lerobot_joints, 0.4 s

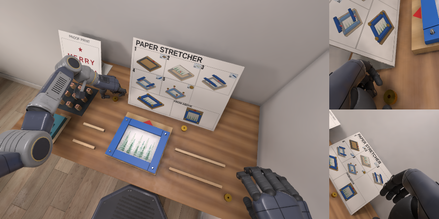R joints -32 -49 76 137 91 -57 -52, 328 -278 1102, 49 9 -87, 74 48 47, 41, tips 15 19 124, 20 75 125, 4 75 126, -12 74 121, -27 77 109. L joints 15 38 3 43 36 -74 -85, 575 232 820, 0 0 -100, -51 86 0, 23, tips 16 -20 106, 17 -73 108, 6 -44 74, -10 -40 66, -22 -39 60. Torso joints 686. Base. Camera 261 -104 1470, 45 12 -88, 33 -94 4
{"right_j1.pos": -31.8, "right_j2.pos": -49.1, "right_j3.pos": 76.0, "right_j4.pos": 137.1, "right_j5.pos": 91.5, "right_j6.pos": -57.0, "right_j7.pos": -51.8, "right_grip.pos": 42, "right_thumb_x.pos": 15.1, "right_thumb_y.pos": 19.1, "right_thumb_z.pos": 124.4, "right_index_x.pos": 20.4, "right_index_y.pos": 74.6, "right_index_z.pos": 125.3, "right_middle_x.pos": 3.7, "right_middle_y.pos": 74.8, "right_middle_z.pos": 125.5, "right_ring_x.pos": -12.0, "right_ring_y.pos": 74.4, "right_ring_z.pos": 121.3, "right_little_x.pos": -27.5, "right_little_y.pos": 76.5, "right_little_z.pos": 109.2, "left_j1.pos": 14.6, "left_j2.pos": 37.8, "left_j3.pos": 3.0, "left_j4.pos": 42.9, "left_j5.pos": 35.6, "left_j6.pos": -74.3, "left_j7.pos": -84.6, "left_grip.pos": 24, "left_thumb_x.pos": 16.3, "left_thumb_y.pos": -20.1, "left_thumb_z.pos": 106.1, "left_index_x.pos": 16.7, "left_index_y.pos": -73.0, "left_index_z.pos": 107.8, "left_middle_x.pos": 6.2, "left_middle_y.pos": -43.6, "left_middle_z.pos": 73.8, "left_ring_x.pos": -9.7, "left_ring_y.pos": -40.0, "left_ring_z.pos": 66.4, "left_little_x.pos": -21.6, "left_little_y.pos": -39.3, "left_little_z.pos": 60.0, "t1.pos": 685.9, "forward.pos": 0.0, "left.pos": 0.0, "turn_left.pos": 0.0}

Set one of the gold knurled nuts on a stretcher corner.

{"right_j1.pos": -31.8, "right_j2.pos": -49.1, "right_j3.pos": 76.0, "right_j4.pos": 137.1, "right_j5.pos": 91.5, "right_j6.pos": -57.0, "right_j7.pos": -51.9, "right_grip.pos": 43, "right_thumb_x.pos": 15.2, "right_thumb_y.pos": 18.6, "right_thumb_z.pos": 124.4, "right_index_x.pos": 20.4, "right_index_y.pos": 73.9, "right_index_z.pos": 125.3, "right_middle_x.pos": 3.8, "right_middle_y.pos": 74.8, "right_middle_z.pos": 125.5, "right_ring_x.pos": -12.0, "right_ring_y.pos": 74.2, "right_ring_z.pos": 121.3, "right_little_x.pos": -27.4, "right_little_y.pos": 76.7, "right_little_z.pos": 109.2, "left_j1.pos": 14.5, "left_j2.pos": 38.4, "left_j3.pos": 3.2, "left_j4.pos": 38.0, "left_j5.pos": 36.2, "left_j6.pos": -70.7, "left_j7.pos": -87.4, "left_grip.pos": 24, "left_thumb_x.pos": 17.0, "left_thumb_y.pos": -20.6, "left_thumb_z.pos": 106.2, "left_index_x.pos": 16.6, "left_index_y.pos": -73.1, "left_index_z.pos": 108.1, "left_middle_x.pos": 6.2, "left_middle_y.pos": -42.9, "left_middle_z.pos": 74.4, "left_ring_x.pos": -9.8, "left_ring_y.pos": -39.9, "left_ring_z.pos": 66.4, "left_little_x.pos": -21.4, "left_little_y.pos": -39.3, "left_little_z.pos": 60.1, "t1.pos": 686.0, "forward.pos": -0.2, "left.pos": 0.1, "turn_left.pos": 0.0}
